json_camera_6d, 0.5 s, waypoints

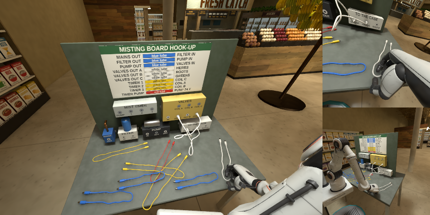R 410 457 737, -31 72 62, 26 -57 78, 11, tips 24 44 155, 25 90 157, 9 61 105, -14 57 94, -30 56 84. Base. Camera 1584, 0 -81 -59
{"arm": {"position": [0.410, 0.457, 0.737], "rotation": [-0.917, -0.399, 0.011, 0.257, -0.568, 0.782], "gripper": 0.011, "thumb": [0.024, 0.044, 0.155], "index": [0.025, 0.090, 0.157], "middle": [0.009, 0.061, 0.105], "ring": [-0.014, 0.057, 0.094], "little": [-0.030, 0.056, 0.084]}, "base": [0.000, 0.000, 0.000]}

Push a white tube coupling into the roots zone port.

{"arm": {"position": [0.437, 0.396, 0.723], "rotation": [-0.836, -0.531, 0.140, 0.461, -0.540, 0.704], "gripper": 0.016, "thumb": [0.024, 0.040, 0.155], "index": [0.024, 0.093, 0.157], "middle": [0.009, 0.062, 0.105], "ring": [-0.014, 0.057, 0.093], "little": [-0.030, 0.056, 0.084]}, "base": [0.000, 0.000, 0.000]}
